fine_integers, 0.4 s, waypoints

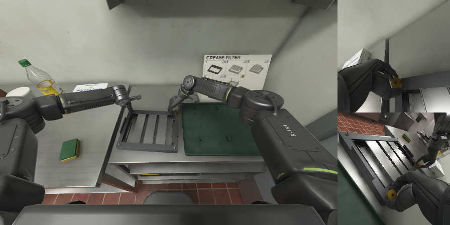R 567 -42 54, 2 -10 -99, -23 97 -11, 21, tips 12 22 104, 20 56 105, 5 56 105, -8 34 54, -18 33 49. L 584 237 54, -9 -5 -99, -90 -42 10, 21, tips 11 -21 104, 19 -55 105, 5 -55 104, -8 -34 54, -18 -33 49. Base. Head 0 50. Camera 132 1 576, 63 0 -77, 0 -100 0
56662,-4169,5365,-3616,31051,-1645,2082,1210,2249,10402,1967,5594,10506,523,5586,10474,-820,3374,5395,-1803,3290,4892,58423,23728,5407,25698,-16414,-797,2145,1060,-2140,10428,1950,-5543,10479,506,-5547,10433,-792,-3383,5410,-1789,-3287,4910,0,0,0,4,8801

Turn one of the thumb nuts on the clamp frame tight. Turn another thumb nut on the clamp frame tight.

56717,-4156,5262,5478,31024,-1771,515,1402,3617,10010,1871,4943,10409,524,4909,10286,-816,3348,5124,-1692,3287,4657,58457,23613,5287,20072,-23191,-1185,554,1437,-3610,10011,1854,-4817,10379,507,-5052,10286,-789,-3374,5105,-1714,-3287,4611,2,-10,-6,11,8798
